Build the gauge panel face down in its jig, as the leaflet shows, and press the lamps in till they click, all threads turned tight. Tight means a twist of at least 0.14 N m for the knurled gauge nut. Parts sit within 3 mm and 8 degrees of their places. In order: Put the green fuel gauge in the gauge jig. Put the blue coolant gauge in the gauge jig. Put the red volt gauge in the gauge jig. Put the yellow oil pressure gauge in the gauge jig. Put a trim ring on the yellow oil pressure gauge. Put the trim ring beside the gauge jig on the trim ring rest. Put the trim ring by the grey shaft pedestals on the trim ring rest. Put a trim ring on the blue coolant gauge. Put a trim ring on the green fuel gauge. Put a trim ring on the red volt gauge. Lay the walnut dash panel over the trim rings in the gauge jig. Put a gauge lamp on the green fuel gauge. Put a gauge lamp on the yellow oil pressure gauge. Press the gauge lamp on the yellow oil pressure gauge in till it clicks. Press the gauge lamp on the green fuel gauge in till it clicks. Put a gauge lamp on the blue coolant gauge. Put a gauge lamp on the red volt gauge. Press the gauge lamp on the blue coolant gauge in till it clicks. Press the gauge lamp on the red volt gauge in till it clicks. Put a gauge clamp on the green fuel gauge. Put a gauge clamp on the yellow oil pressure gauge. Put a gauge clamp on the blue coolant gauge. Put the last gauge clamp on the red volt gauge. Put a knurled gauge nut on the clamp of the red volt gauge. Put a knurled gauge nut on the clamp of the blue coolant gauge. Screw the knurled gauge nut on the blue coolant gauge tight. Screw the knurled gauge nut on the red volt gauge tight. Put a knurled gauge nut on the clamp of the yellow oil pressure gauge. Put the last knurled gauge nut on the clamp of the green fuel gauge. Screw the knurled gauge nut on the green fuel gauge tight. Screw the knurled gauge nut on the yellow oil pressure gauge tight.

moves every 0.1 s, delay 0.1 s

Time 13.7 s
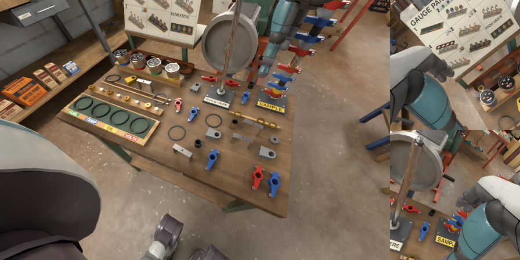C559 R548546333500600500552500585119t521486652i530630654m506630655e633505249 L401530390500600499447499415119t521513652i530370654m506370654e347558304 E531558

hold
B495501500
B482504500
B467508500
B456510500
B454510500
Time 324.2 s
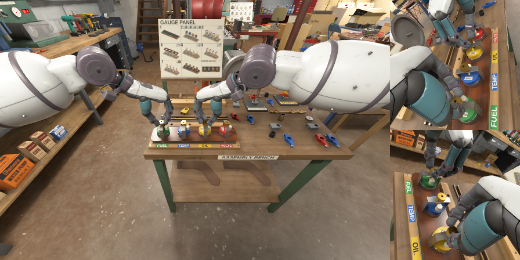C544 R510583352496600503424495564010t520543653i534574654m509573654e639532289 L467585352505600501411505454012t523458653i533426654m509426654e349545275 E500543

R498501499501537500500 L501501501499537500500
R498501499500541500500 L501501501500541500500
R498501500500544499500e470495527 L501501501500545500500
R497501500500548499500i499495498 L501502501499549501500
R497501500500552499500t502508498i499496499e447495539 L501501501499553501500t498493498m500503499
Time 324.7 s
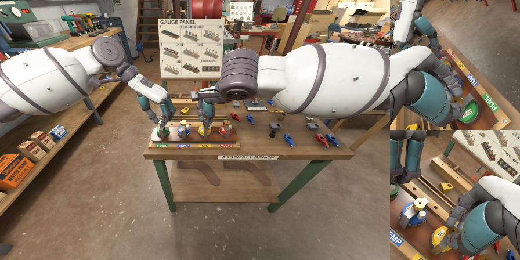C544 R510583352498600505494495600010t520543653i534574654m509573654e627531299 L466585352507600498406507533011t523458653i533427654m509426654e363553290 E500543

R498501501500546499500t501503499i500498499m500499499 L502501501499546501500t499497499i500501500m500501499
R498501501500535498500t500499500i500501500m500501500e458490526 L502501500499535501500t500501500i500499500m500499500
R498501500500524498500e469480517 L501501499499524502500
R499500500500517498500i500502501e476476511 L501501499500517502500i500499500
R499501500500510499500t501500500i500502500m500501500e485483506 L500501500500509502500t499500500i500498500m500498500
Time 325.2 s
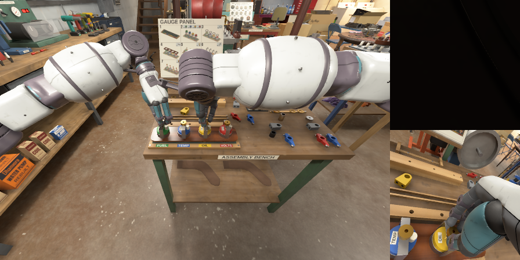C544 R509583352501600505548495588013t520541653i534574654m509574654e611527309 L467585352506600494438508578015t523461653i533426654m509426654e377553301 E500543

R500501500500504499500t501498500i500503500m500503500 Lm500498500
Ri500503500m500503500 L500501500i500499500
R500500500t501498499 Lt499499499i500501500
R500500500500498500500t500499500i500499500 L500500500500499501500
R500496500500481500500t500499500i500499500 L500496499500482501500
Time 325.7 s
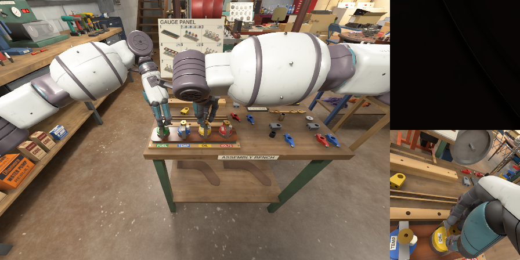C544 R509583352502600505552495585019t520539653i534578654m509578654e608523311 L467585352504600494442507581017t523462653i533425654m509424654e379553302 E500543

R501491500500459500500e543495474 L500491499501459501500e465498473
R502490499500447500500t501500500e555497464 L499491497501447501500e453494462
R502493498500446501500e554504462 L499494497501447500500e454494459
R502498499500450501500e546509465 L500498498501450498500t500501500i500498500m500499500e460495461
R502500502500456502500i499501500e536504470 L500500501501456498500t499501500
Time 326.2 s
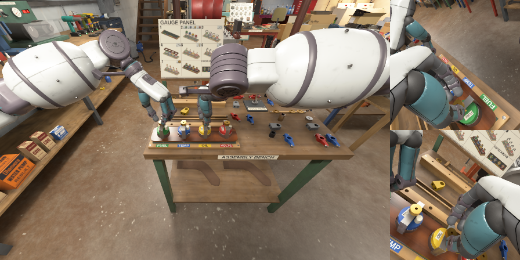C544 R509580352500600505472496596019t521538653i534577654m509578654e630523296 L467583352504600498401504512016t522461653i533425654m509423654e360550287 E500543

R501500502500461502500e527498476 L499501500501460498500i500498501
R501498502500463502500 L499500499501462499500
R501499501500464502500 L500499498501464499500
R501500501500466502500 L501500499501466499500i501499500
R502501502500467501500e502508499 L501500500501467499500
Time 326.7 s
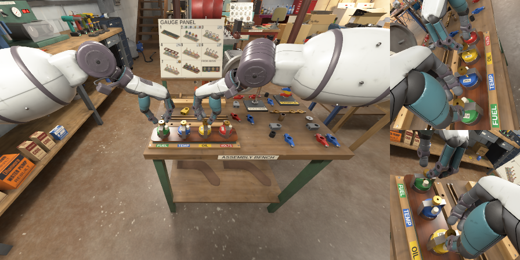C544 R510580352497600503419495558019t521538653i533578654m509578654e638524289 L467583351504600501415504448019t522462653i533423655m509423654e350546276 E500543

R501500502500466501500 L500499501501466499500e497500496
R500500502499465501500e492523510 L500499500502465500500
R500501502499464500500 L500500500501463500500
R500500502499462500500 L501499500501462500500
R500500502499457500500e472516525 L501500500501457500500
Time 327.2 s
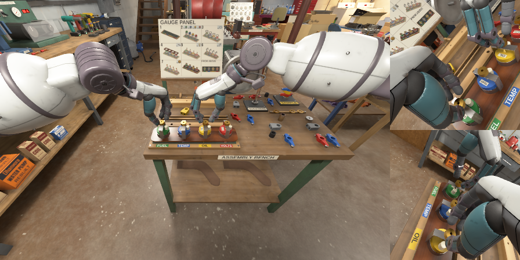C544 R510580352495600501400495505019t521538653i533578654m509578654e635532292 L467583351503600503456504410019t521462653i534422654m509423654e350546276 E500543

R499501502499452500500 L501500500501452501500
R499504502499447499500e452511535 L502503501501447501500e543503546
R498509502499442499500e443507537 L502508501500443501500t500501500
R498509501499456499500t500504500i500497500m500497500e454503528 L502508500500456501500t500498500i500504500m500503500
Rt500505500i500496500m500496500 Lt500496500i500505500m500504500e522497519
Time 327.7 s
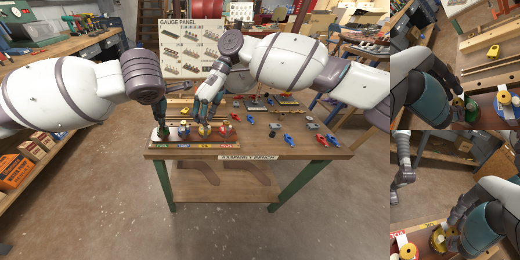C544 R510583353495600496435494425019t521538653i533578654m509578654e615539307 L467585351500600503543503410019t521462653i534422654m509423654e367549294 E500543

R500500499500499499500i500496500m500496500 L500500499501499502500i500505500m500499500
R500498498500505499500t500499500i500501500m500499500 L500498498501506502500t500501500i500505500
R500500499500508499500t501504498i500498499 L500499499500508501500t500501500i499501500m500501500
R500501501500509500500t501509498i500497499m500498499 L500500500500509501500t500497500i499503499m500504500
R501501500500522500500t501508498 L499501500499521500500t500492498i499504498m500505499e479495482
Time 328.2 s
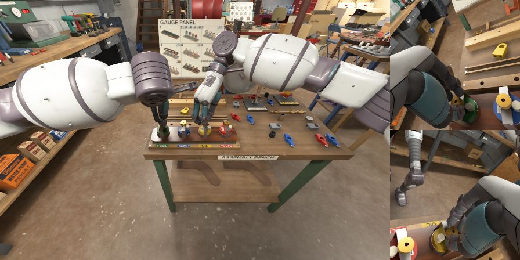C544 R510583353497600496434495425014t521540653i534575654m509575654e612539309 L467586351498600504543504410016t522461653i534426655m509424654e371548297 E500543

R501500498500541500500t501505499e541496474 L499500500499540500500t500493498
R501499497500550500500t501506498i499496499m500498499 L498500499500551500500t500492498
R500499498501549501500t502507498m500497499e544490467 L498500499500550499500t500491497i499503499m500504498
R499500499501545502500t502508498m500496498 L498500500500546499500t500491498
R500500498501541502500e528483475 L498500501500541498500i499504499e479496473
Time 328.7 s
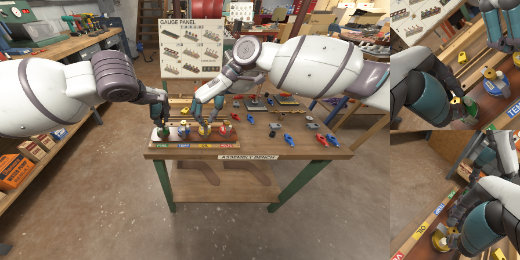C544 R510583353496600500400496496011t521542653i534574654m509573654e632535295 L467586351500600504465503406012t522458653i534428654m509425654e353546279 E500543

R500500498500536502500t502510498i499496499 L499500501500537498500
R499499499500533501500 L499500501499534498500
R499500499500533501500e510482489 L499501501499533499500
R498500499501533500500e504489495 L499501501499533499500
R499500499501533500500 L500501501499534499500
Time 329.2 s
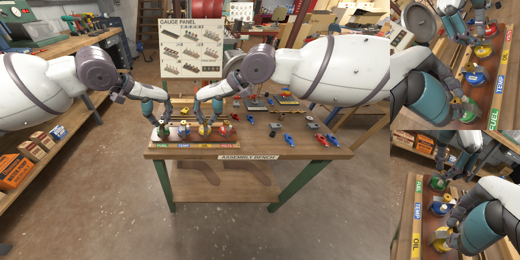C544 R510583352496600502417495555010t521543653i533573654m509573653e639527288 L467585351504600502417504445012t522459653i534428654m509425654e349545274 E500543

R498501499501533500500 L500501501499534500500
R498501500501534500500 L500501501499534500500e517520518
R498501500500537499500 L500501501499538500500
R498501500500541499500 L500501501498541500500
R498501500500545499500e466494529 L501501501499545500500
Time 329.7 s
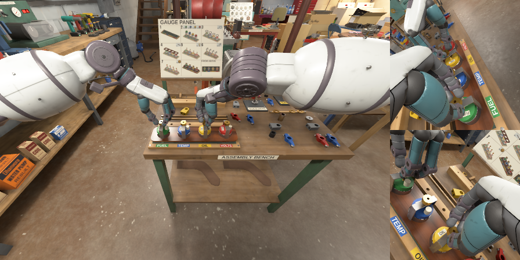C544 R510583352497600504468495594010t520543653i533573654m509573653e633526294 L466585352505600499400505507012t522459653i534429654m509426654e358553284 E500543

R498501501500550499500 L502501501499550501500
R498501501500550498500t502506498i500498499m500498499e447493537 L502501501499551501500t499494498i500501499m500502499e544500541
R498501501500542498500t500501500i500499500m500499500 L502501501498542501500t500498500i500501500m500501500
R499500501500531498500t500499500i500501500m500501500e462493522 L501500500499531502500t499500500i500499500m500499500
R499501500500521498500e474489514 L501500500499521502500t499500500
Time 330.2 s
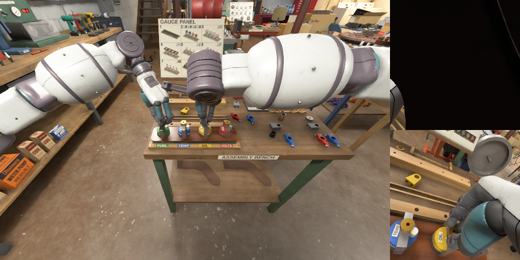C544 R509583352500600505538496592011t520542653i534573654m509573653e616524306 L467585352505600496430507571013t523460654i534428654m509426654e373554298 E500543

R499499500500506498500t501500500i500502500m500501500 L501499500499506502500t500500499i500499500m500498500
R500494500500477498500t501500500i500502500m500501500 L501494499500477501500t500500499i500498500m500498500
R502491499500453499500t501498500i500502500m500502500e548496470 L500491498500453501500t500501499i500498500e460497469
R503491498500445500500m500502500e556500462 L499491497500445500500i500498500e453495460
R503495498500447501500m500501500e551506462 L499496497501447499500t499500500i500497500e456494459
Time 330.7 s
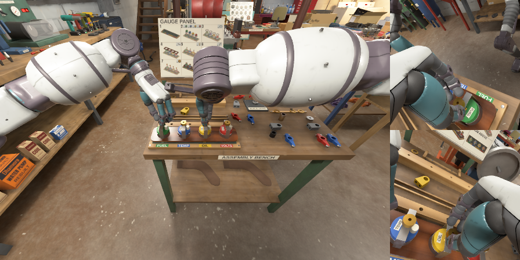C544 R509581352501600505499495600017t520539653i534576654m509576654e624520301 L467583352504600497408505538018t523462653i534425654m509423654e366552292 E500543

R502499500500452501500e541510467 L499499499501453499500e463494463
R502501502500458501500t501499500i500501501m500501501 L499502500500458498500
R502500502500461502500i500501500e522507480 L500500500501460498500m500499501
R502500501500463502500i500501500 L500500499501462499500
R502498501500465502500 L501499499501465499500
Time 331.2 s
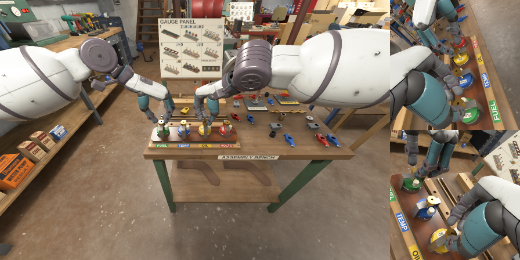C544 R510580352498600504435495576019t521538653i534577654m509578654e637523290 L467583351504600500405504470019t522462653i534423654m509423654e354549279 E500543

R501499502500466501500 L501500499501466499500i500499500
R501500503500466501500 L500500500501466499500
R500501502499465500500 L500500500501465500500
R501500502499464500500 L500500500501464500500
R500500502499463500500 L501500500501463500500
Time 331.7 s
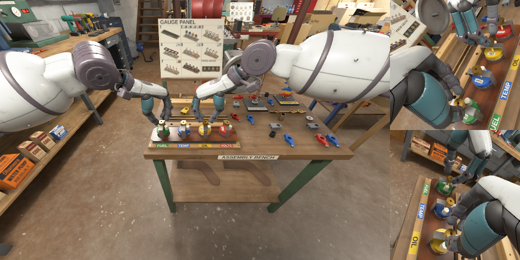C544 R510580352495600502402495517019t521538653i534578654m509578654e636531291 L467583351503600503445504416020t522462653i534422654m509422655e350547275 E500543

R500501502499459500500 L501500500501459500500
R499501502499454500500e466516529 L501500500501453500500e527502532
R499502502499449500500 L502501500500448500500
R499506502500443500500e447509536 L502506501500444501500e550506550
R498510501499447499500t500503500i500498500m500498500e448506533 L502509501500448502500t500499501i500501501m500503500e551507546
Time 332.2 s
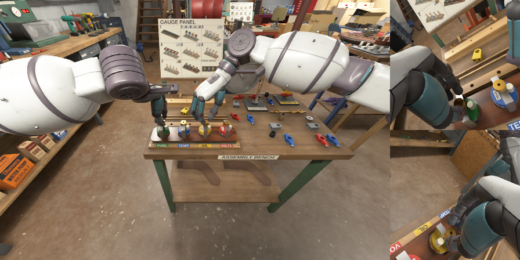C544 R510581353495600498422495438019t521538653i534578654m509578654e618539306 L467584351501600503527503404020t522462653i534422654m509422655e365550292 E500543

R498507501499470499500t500506500i500495500m500495500e467502519 L502506500501470502500t500496501i500504501m500506500e531500527
R499502500499492499500 L501502499501492502500t500495500i500505500e510493509
R501498498500504499500t500500499i499500500m500495500 L500499498500504502500t500497500i500507500m500500499
R501499498500507499500t501503499i499497499m500499499 L500499499500507501500t499499499i500507499
R500500500500508500500t502509497i499496498m500498498 L500500500500509500500t499496499i499502499m500504499
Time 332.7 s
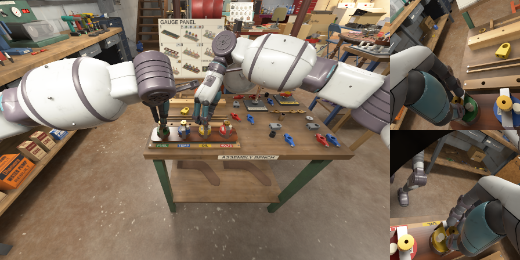C544 R510583353496600496436495423014t521540653i533576655m509574655e611540310 L467585351498600504546504411014t522460654i534427656m509425654e371549297 E500543

R500500500500515500500t502513497i500495499m500497498 L500501500500515500500t500492498i499502498m500506499
R501500499500533500500t502511497e533496480 L499500499500533500500m500505499e469495471
R501499498500548500500t502508498i499496499m500498499 L499500499499548500500t501492498i499503499
R501499497500551501500t502508498m500498499e547490466 L498500499500552500500t501491497m499505498e458496455
R500500498501548501500t503509498i499495498m500497499 L498501500500549499500t501490497i499504499
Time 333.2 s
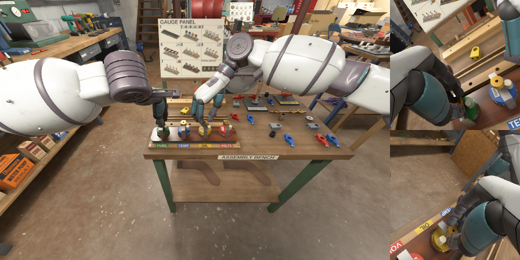C544 R510583353496600498406496465011t520542653i534575655m509573654e623539303 L467585351499600503495503400012t522459653i534427654m509426655e360547287 E500543

R500500498501544502500t503510497 L499501500500544498500t501489497i499505499m499506498
R499500498501538502500e524483478 L499501501499538498500e485498480
R499500498500534502500 L499501501499535499500i499505498
R499499498500533501500 L500501500499533499500
R498500498500533501500 L499502500499533499500t500488497
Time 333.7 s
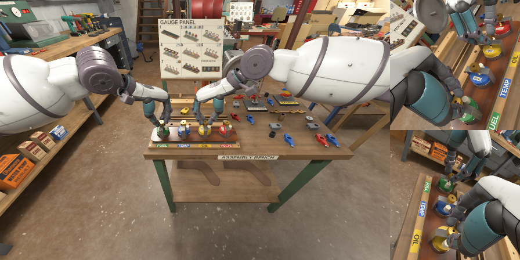C544 R510583352495600501407495536011t520542653i534574654m509573654e637531290 L467585351503600503430504429011t522458653i533428654m508427655e349546275 E500543

R498500498501533500500e503495497 L499501500499533499500
R498500499501533500500 L500501501499533499500
R498501499501534500500t504510498m500496498 L500502501499534500500e515519516
R498501500500537500500 L500502501499537500500
R498501500500540499500e477495521 L500502500499540500500
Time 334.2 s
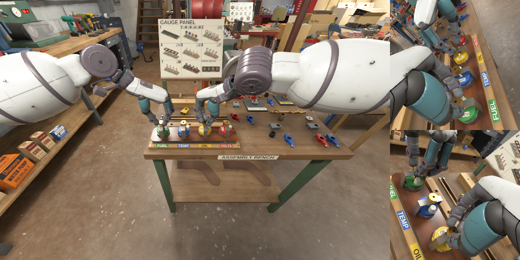C544 R510583352496600504444495583009t520543653i534573654m509573654e638528290 L466585352505600501402505481011t522458654i533428654m508427655e352550278 E500543

R497501500500543499500 L501502501499543501500
R497501500501548499500e457492534 L501502501499549502500
R497501501500552499500t503507498m500497499 L501501501499552502500t500491497i500503499m500505498
R498501501500545498500t501503500i500499500m500499500e449497534 L501501501499545501500t500496499i500501500m500502499
R498501501500534498500t500499500i500501500m500501500e460498525 L501501501499534501500t500499500i500499500m500499500
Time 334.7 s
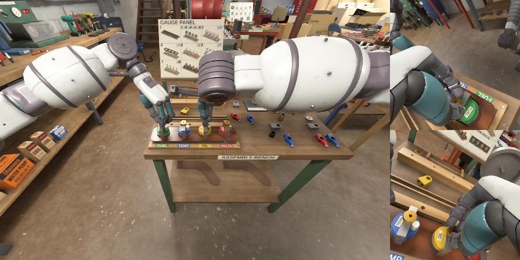C544 R509583352499600505524496597009t520543653i534573654m509573654e621525303 L467585352506600497420506559011t521459654i534428654m508427655e369555294 E500543

R498501501500523498500e471489516 L501501500499524502500t499500500
R499501501500515498500i500502500m500501500e478483510 L501501500499516503500t499500500i500499500m500498500
R500501500500508498500t501500500i500502500m500501500e487484505 L501501499500508502500t500500499i500499500
R500501500t501499500i500503500m500502500 L500501499500503502500t500502499i500497500m500497500
R500500500500501499500i500501500m500502500 L500501500m500497500
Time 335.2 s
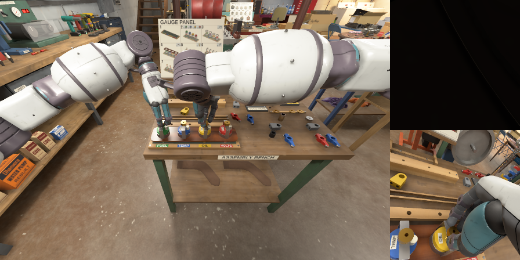C544 R509583352502600505552495585015t520541653i534576654m509576654e608520311 L467586352504600495443507582017t522462654i533426654m508425655e380555303 E500543

Rt501499499m500502500 Lt500501500
Ri500499500m500501500
R500499500500497500500 L500499500500497500500
R500495500500478500500 L499495499500478500500e479499485
R501491500500456501500e549497470 L499491499500455500500e460497470
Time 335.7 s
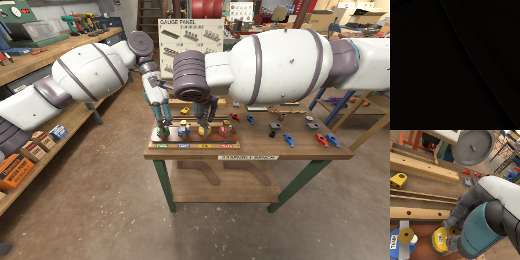C544 R509583352503600505549495587016t521540652i534575654m509577654e608520310 L467585352503600494439506579020t522464654i533424654m508423655e380555302 E500543

R503491498500446501500t500499501i500501500e559502461 L498491498501445499500e451496460
R503494497501446501500e555507461 L499495497501446499500t500499500i500499500e454496458
R502499499501451502500e545510465 L499499498501451498500e461495461
R502500502500457502500t501500500i500501501e532503472 L500501500500458498500t500499500m501500500
R502500502500462502500i500501501e523498478 L500501500501462498500e476492473
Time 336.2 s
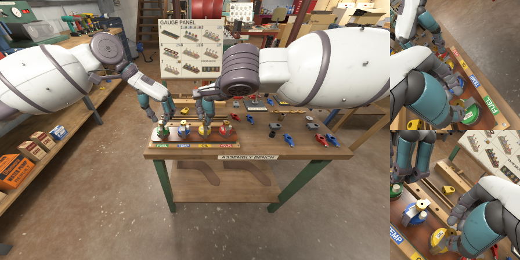C544 R510581352499600505462495593018t520539653i534576654m509577654e631520295 L467583352504600498400504501020t522463654i533423654m508422655e359552286 E500543

R501499501500464501500 L500500499501464499500
R501499501500466502500m500501500 L500497499501465499500
R501501501499467502500 L500501499501467499500i500499501
R501500503500468501500 L500501500501467499500
R500500503500467501500e497524506 L500500500501467499500
